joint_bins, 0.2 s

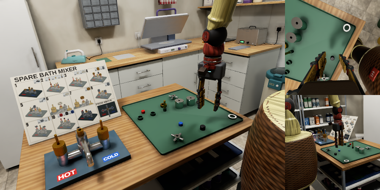R joints 6 6 46 110 3 18 62, 416 -38 107, -1 1 -100, -95 -32 1, 49. Torso joints 371. Base. Camera -20 533 486, 78 -46 -42, -54 -84 -7

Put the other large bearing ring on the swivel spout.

153 131 131 128 127 123 126 94 128 128 128 128
